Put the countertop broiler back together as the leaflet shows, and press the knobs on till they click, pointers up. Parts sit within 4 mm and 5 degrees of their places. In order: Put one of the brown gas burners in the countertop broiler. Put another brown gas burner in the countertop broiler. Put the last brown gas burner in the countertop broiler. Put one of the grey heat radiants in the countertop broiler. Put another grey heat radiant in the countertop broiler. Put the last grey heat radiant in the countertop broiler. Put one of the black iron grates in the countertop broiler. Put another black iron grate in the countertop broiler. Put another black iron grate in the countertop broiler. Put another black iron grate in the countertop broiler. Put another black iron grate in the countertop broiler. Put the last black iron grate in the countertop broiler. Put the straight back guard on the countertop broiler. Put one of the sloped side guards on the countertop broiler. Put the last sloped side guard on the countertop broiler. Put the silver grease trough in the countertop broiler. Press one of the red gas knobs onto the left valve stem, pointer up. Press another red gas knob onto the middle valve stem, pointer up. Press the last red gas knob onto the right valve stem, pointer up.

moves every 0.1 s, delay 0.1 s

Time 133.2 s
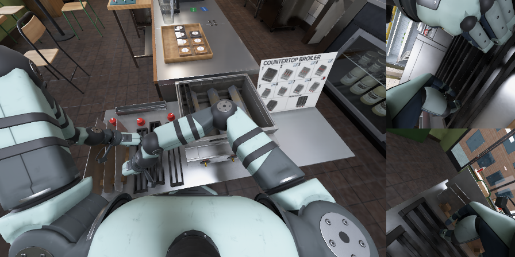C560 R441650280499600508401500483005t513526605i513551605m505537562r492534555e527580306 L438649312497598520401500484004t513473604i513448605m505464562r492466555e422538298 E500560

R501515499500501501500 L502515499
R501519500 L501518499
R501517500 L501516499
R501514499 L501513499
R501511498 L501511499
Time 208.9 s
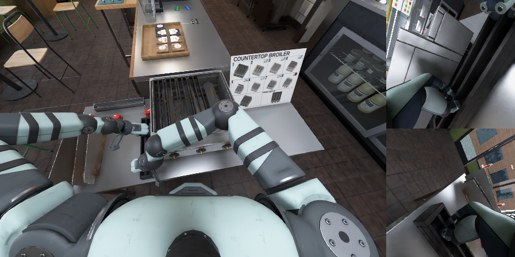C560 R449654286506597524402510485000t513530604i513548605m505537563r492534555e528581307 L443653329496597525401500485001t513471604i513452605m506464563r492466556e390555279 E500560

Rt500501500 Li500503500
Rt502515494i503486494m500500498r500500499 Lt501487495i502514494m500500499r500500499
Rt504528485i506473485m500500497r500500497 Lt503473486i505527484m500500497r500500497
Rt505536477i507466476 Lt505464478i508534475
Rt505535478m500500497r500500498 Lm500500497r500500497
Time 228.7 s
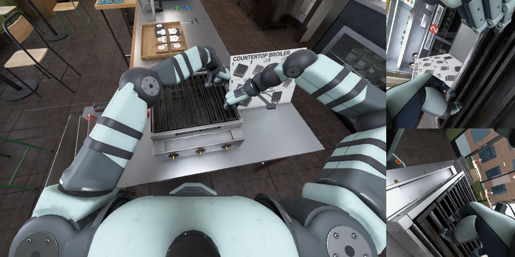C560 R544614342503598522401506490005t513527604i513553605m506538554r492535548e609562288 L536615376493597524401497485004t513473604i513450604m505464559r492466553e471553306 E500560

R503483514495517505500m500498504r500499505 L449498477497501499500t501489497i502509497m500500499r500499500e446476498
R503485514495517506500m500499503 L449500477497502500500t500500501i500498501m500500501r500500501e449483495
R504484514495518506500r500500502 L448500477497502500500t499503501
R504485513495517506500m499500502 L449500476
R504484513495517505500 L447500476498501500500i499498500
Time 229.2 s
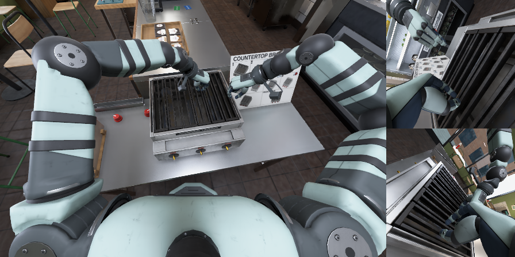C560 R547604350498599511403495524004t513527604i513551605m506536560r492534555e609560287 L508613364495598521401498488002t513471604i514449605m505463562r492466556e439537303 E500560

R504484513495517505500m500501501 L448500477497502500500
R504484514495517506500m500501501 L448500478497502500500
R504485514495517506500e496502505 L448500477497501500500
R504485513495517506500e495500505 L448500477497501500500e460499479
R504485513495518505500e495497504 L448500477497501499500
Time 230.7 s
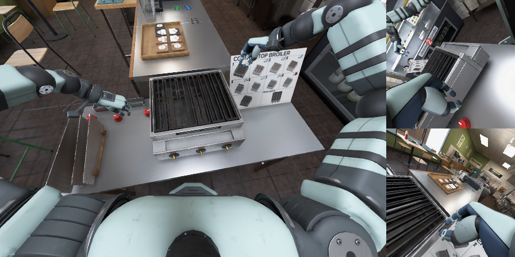C560 R554581373468595497467492594005t513527604i513551605m505537562r492534555e602552293 L426613330499600510400499495004t512473604i513449605m506463563r492466556e391535262 E500560

R505485512495517505500 L449500478497501500500e495500487
R506486513495517505500 L448499478497501501500e497499490
R504488511495514505500 L449499478497502501500
R504490508497511504500e489489503 L449500478
R503493504498508502500 L449499477498501500500
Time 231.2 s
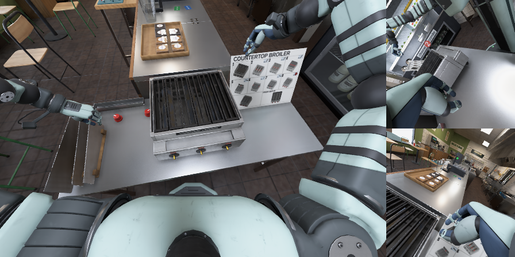C560 R556574380459591499495499600005t513527604i513551605m505537562r492534555e596546295 L400613319500600505400500498004t512473604i513449605m506463563r492466556e389534257 E500560

L449499476497501500500
R501499499 L450500477497502501500
L451500478498502501500
L457499480498501501500
L466499484
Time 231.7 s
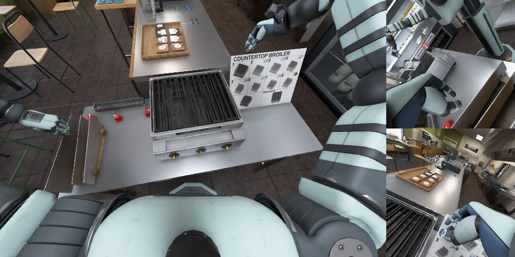C560 R556573381458591500501500600005t513527604i513551605m505537562r492534555e595545295 L375614309500600502400500500004t512473604i513449605m506463563r492466556e390535260 E500560

L479499490499501500500
L492499495
hold
L502499499
hold
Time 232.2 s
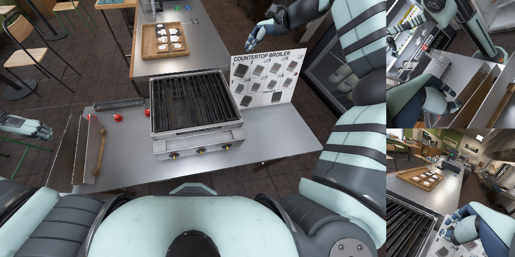C560 R556573381458591500500500600005t513527604i513551605m505537562r492534555e595545295 L365614305500600500400500501004t512473604i513449605m506463563r492466556e389538262 E500560

Lt500501501i500498501
Lt500509502i500488502m499500507r500501504
Lt500522502i501476502m498488529r500499521
Lt500531499i501471499m497469539r498477542
Lt500528497i504476497m498452531r497454541
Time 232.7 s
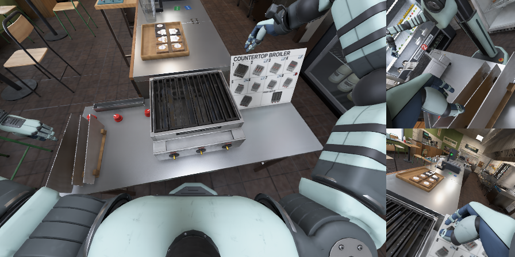C560 R556573381458591500500500600005t513527604i513551605m505537562r492534555e595545295 L365614305500600500400500501041t512493607i513425607m504453592r491464581e389538262 E500560

Li504485497m500464514r497447522
Lm501479501r500470505
Lm501489499r501485498
Lr501493498
hold
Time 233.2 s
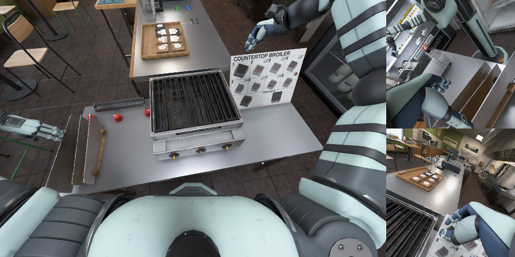C560 R556573381458591500500500600005t513527604i513551605m505537562r492534555e595545295 L365614305500600500400500501081t512510603i517412605m504411605r489412603e389538262 E500560

B503498503
B512492511
B525484523
B537478533
B545474539
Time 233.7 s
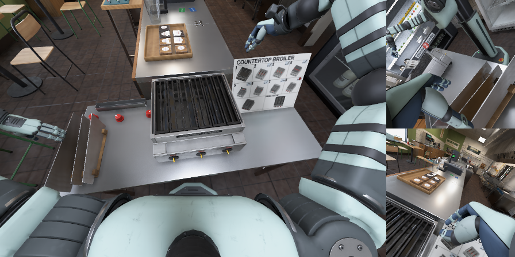C560 R557572382458591500500500600005t513527604i513551605m505537562r492534555e596545294 L366614306500600501400500501081t512510603i517412605m504410605r489410602e389538264 E500560

B546473539
B542474537
B533479530
B521487520
hold
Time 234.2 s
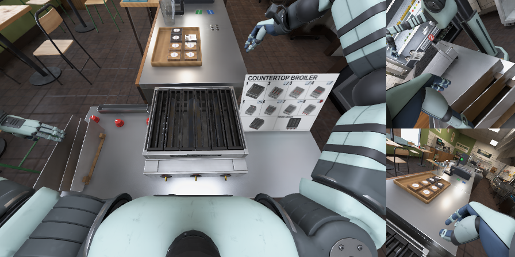C561 R556573380458591500500501600005t513527604i513551605m505537562r492534555e594545292 L365614304500600500400500501081t512510603i517412605m504410605r489410602e388538260 E500560

hold
hold
hold
hold
hold
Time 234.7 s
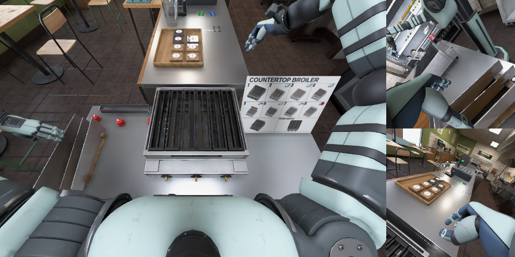C560 R557572381458591500500500600005t513527604i513551605m505537562r492534555e596545296 L365614305500600500400500501081t512510603i517412605m504410605r489410602e389538263 E500560

hold
hold
L497506497t500496501i500501500m500501500r500501500
L493515496t500492501i500504501m500505500r500505500
L489525495500501500500t500490501i500507500m500508500r500508500
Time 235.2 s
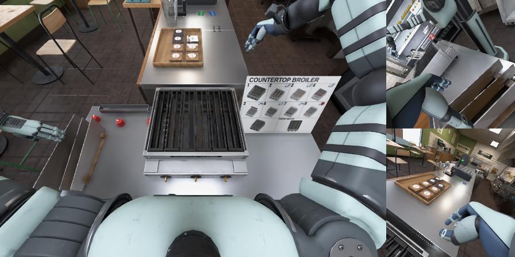C560 R556573381458591500500500600005t513527604i513551605m505537562r492534555e595545295 L364616305500600500400500501081t512508604i517414605m504411605r489411602e388539263 E500560

L487528495t500489500i500507499m500510500r500510500
L488526495t500489500i500507499m500510500r500510500
L491519495t500489500i500507500m500511501r500511500
L496511497t500489500i501508500m500511500r500511500
L499504498t500489500i501510500m500511500r500511500
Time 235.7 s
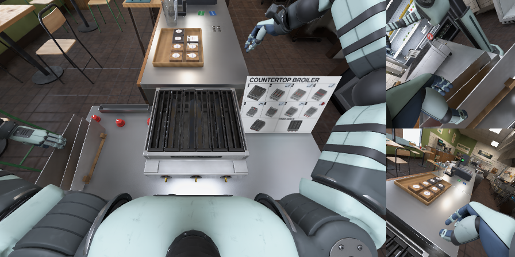C560 R557573381458591500500500600005t513527604i513551605m505537562r492534555e595545295 L358629303501600500400501502051t512491605i517427606m504427606r490427602e385549265 E500560

L500500499t500489500i500510500m500511500r500511500
R501500499 Lt500495500i500511500m500511500r500511500
Lt500497500i500505500m500505500r500505500
Lt500498500i500505500m500504500r500504500
L502500499t501490498i500506499m500503499
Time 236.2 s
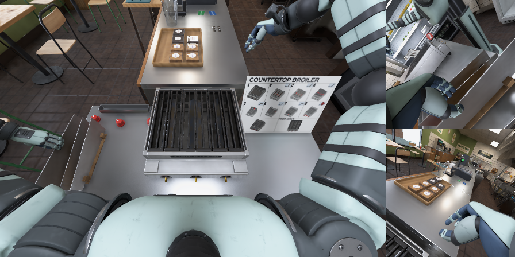C560 R556573381458591500500500600005t513527604i513551605m505537562r492534555e595545295 L358629303500600500400500502026t512480605i518441606m504441605r490442602e384550265 E500560

L502506500501501500500t500499500i500502500m500501500
L502512500t500501500m500501500
L501516500i500499500
L501517499
L501516499
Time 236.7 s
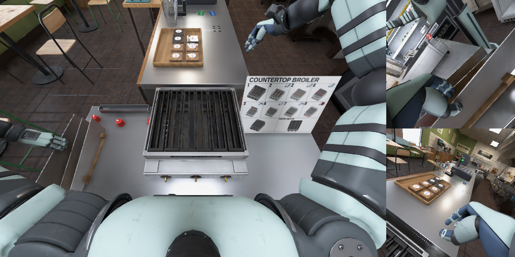C560 R556573381458591500500500600005t513527604i513551605m505537562r492534555e595545295 L358636303501600501400501503022t512478604i518443605m504444605r490443602e383555266 E500560

L501514499
L501508499
hold
hold
hold
hold
